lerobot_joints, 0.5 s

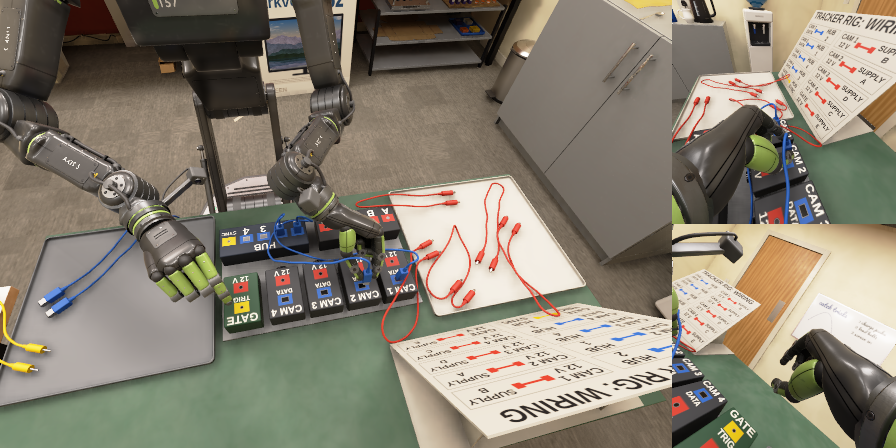R joints 46 24 -63 83 -21 -17 75, 638 6 164, 61 42 -67, 59 33 74, 13, tips 15 27 124, 15 67 125, 6 44 74, -10 40 66, -21 39 60. L joints 30 9 -28 83 -32 -89 123, 614 248 97, 65 4 -76, 0 -100 -5, 3, tips 14 -35 124, 17 -60 126, 7 -45 62, -10 -43 56, -22 -42 51. Torso joints 432. Base. Camera 846 115 625, -54 15 -82, 20 98 5
{"right_j1.pos": 46.1, "right_j2.pos": 24.5, "right_j3.pos": -62.6, "right_j4.pos": 83.2, "right_j5.pos": -20.7, "right_j6.pos": -17.1, "right_j7.pos": 74.7, "right_grip.pos": 14, "right_thumb_x.pos": 15.0, "right_thumb_y.pos": 26.9, "right_thumb_z.pos": 124.3, "right_index_x.pos": 15.5, "right_index_y.pos": 66.8, "right_index_z.pos": 125.2, "right_middle_x.pos": 6.4, "right_middle_y.pos": 43.6, "right_middle_z.pos": 74.5, "right_ring_x.pos": -9.7, "right_ring_y.pos": 40.4, "right_ring_z.pos": 65.8, "right_little_x.pos": -21.1, "right_little_y.pos": 38.9, "right_little_z.pos": 59.5, "left_j1.pos": 30.3, "left_j2.pos": 9.1, "left_j3.pos": -27.9, "left_j4.pos": 82.9, "left_j5.pos": -31.7, "left_j6.pos": -89.4, "left_j7.pos": 122.8, "left_grip.pos": 3, "left_thumb_x.pos": 14.1, "left_thumb_y.pos": -34.7, "left_thumb_z.pos": 124.2, "left_index_x.pos": 17.0, "left_index_y.pos": -60.1, "left_index_z.pos": 126.0, "left_middle_x.pos": 6.8, "left_middle_y.pos": -45.1, "left_middle_z.pos": 62.2, "left_ring_x.pos": -10.1, "left_ring_y.pos": -43.3, "left_ring_z.pos": 55.6, "left_little_x.pos": -22.0, "left_little_y.pos": -41.9, "left_little_z.pos": 50.7, "t1.pos": 431.7, "forward.pos": 0.0, "left.pos": 0.0, "turn_left.pos": 0.0}

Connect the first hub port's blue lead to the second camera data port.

{"right_j1.pos": 46.5, "right_j2.pos": 24.4, "right_j3.pos": -62.6, "right_j4.pos": 82.0, "right_j5.pos": -20.9, "right_j6.pos": -14.0, "right_j7.pos": 74.6, "right_grip.pos": 14, "right_thumb_x.pos": 15.4, "right_thumb_y.pos": 26.8, "right_thumb_z.pos": 123.8, "right_index_x.pos": 16.2, "right_index_y.pos": 66.9, "right_index_z.pos": 125.1, "right_middle_x.pos": 6.3, "right_middle_y.pos": 43.6, "right_middle_z.pos": 74.6, "right_ring_x.pos": -9.8, "right_ring_y.pos": 40.4, "right_ring_z.pos": 65.2, "right_little_x.pos": -20.9, "right_little_y.pos": 38.8, "right_little_z.pos": 59.6, "left_j1.pos": 30.5, "left_j2.pos": 8.9, "left_j3.pos": -27.9, "left_j4.pos": 82.7, "left_j5.pos": -31.9, "left_j6.pos": -89.6, "left_j7.pos": 122.9, "left_grip.pos": 0, "left_thumb_x.pos": 16.5, "left_thumb_y.pos": -50.0, "left_thumb_z.pos": 119.1, "left_index_x.pos": 18.6, "left_index_y.pos": -44.6, "left_index_z.pos": 120.4, "left_middle_x.pos": 6.7, "left_middle_y.pos": -45.2, "left_middle_z.pos": 62.1, "left_ring_x.pos": -10.3, "left_ring_y.pos": -43.6, "left_ring_z.pos": 55.3, "left_little_x.pos": -21.3, "left_little_y.pos": -41.0, "left_little_z.pos": 51.2, "t1.pos": 431.8, "forward.pos": 0.0, "left.pos": 0.0, "turn_left.pos": 0.0}
